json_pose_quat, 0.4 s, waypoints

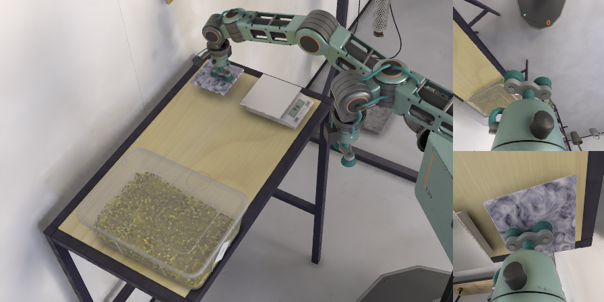R 538 -685 49, -1 0 -100, 70 -71 -1, 0. L 385 -51 350, 0 0 -100, 0 100 0, 40. Camera 775 782 1459, -10 -63 -77, -97 23 -7
{"right": {"position": [0.538, -0.685, 0.049], "rotation": [0.002, -0.925, -0.381, 0.002], "gripper": 0.000}, "left": {"position": [0.385, -0.051, 0.350], "rotation": [0.000, 0.000, 1.000, 0.000], "gripper": 0.040}}

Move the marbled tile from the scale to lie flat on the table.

{"right": {"position": [0.567, -0.711, 0.017], "rotation": [-0.002, -0.924, -0.382, -0.002]}}
